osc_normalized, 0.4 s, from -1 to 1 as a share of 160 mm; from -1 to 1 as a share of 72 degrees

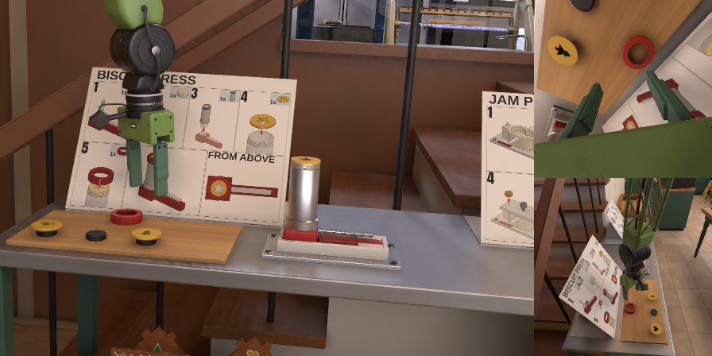R 774 131 77, 6 1 -100, -33 94 -1, 72. Base. Camera 501 -1031 373, 39 90 -22, 92 -38 5

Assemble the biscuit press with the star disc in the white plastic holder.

[-0.176, 0.129, -0.100, -0.010, 0.036, 0.040, -0.38, 0.000, 0.000, 0.000]
